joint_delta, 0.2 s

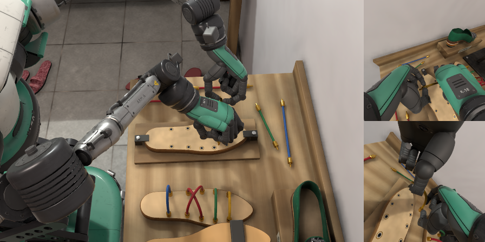R joints 142 12 -123 100 78 -71 86, 572 -26 954, 11 -26 -96, 99 -5 13, 7, tips 18 31 106, 18 63 108, 6 43 74, -10 40 66, -21 39 60. L joints 107 42 -80 93 95 -68 60, 573 45 993, -30 -50 -81, -95 10 29, 1, tips 18 -34 106, 19 -56 108, 7 -44 64, -10 -43 57, -22 -41 52. Torso joints 170. Base. Camera 511 -521 1813, -3 54 -84, 100 0 -3

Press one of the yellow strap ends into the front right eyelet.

R487502508499489492502501t500500500i500500500m500500500r500500501l500500500 L499500500500500501499499t500497498i500503498m500500500r500500500l501501501 B500500500
